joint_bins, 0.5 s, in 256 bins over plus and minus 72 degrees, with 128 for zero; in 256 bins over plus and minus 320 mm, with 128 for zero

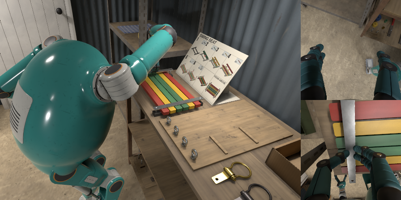R joints 133 17 -102 58 -60 78 -10, 541 101 892, -2 -1 -100, -32 -95 2, 8, tips 0 -12 144, 12 13 146, -12 13 146. L joints -36 18 8 127 -149 37 -100, 163 372 583, 51 0 -86, 0 -100 0, 126, tips 0 75 145, 12 -74 147, -12 -74 147. Torso joints 394. Base. Camera -251 -755 1441, 56 62 -55, 75 -66 3

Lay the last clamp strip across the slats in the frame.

127 127 127 128 127 126 128 0 128 128 128 128 128 128 128 128 128 128 128 128 128 128 128 128 255 128 128 128 128 128 128 128 128 128 128 128 128 128
